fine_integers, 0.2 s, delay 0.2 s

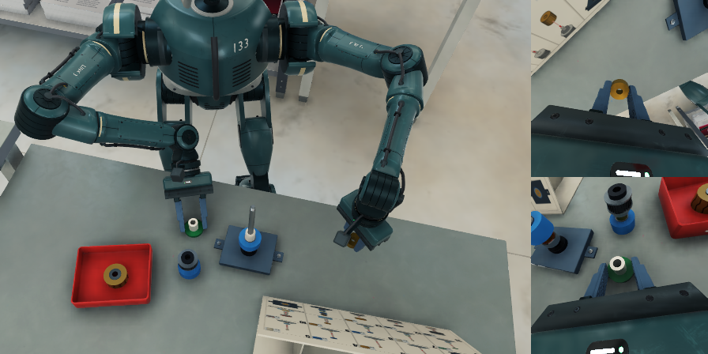R 451 -73 17, 77 6 -63, 8 -100 0, 42. L 562 273 115, -1 0 -100, -89 -45 1, 29. Base. Camera 964 -27 1037, -53 12 -84, 11 99 7
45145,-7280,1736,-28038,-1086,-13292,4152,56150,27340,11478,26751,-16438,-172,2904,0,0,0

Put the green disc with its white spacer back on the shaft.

45152,-7279,4909,-28042,-1087,-13267,3488,56146,27339,11507,26751,-16438,-171,2005,-17,0,0
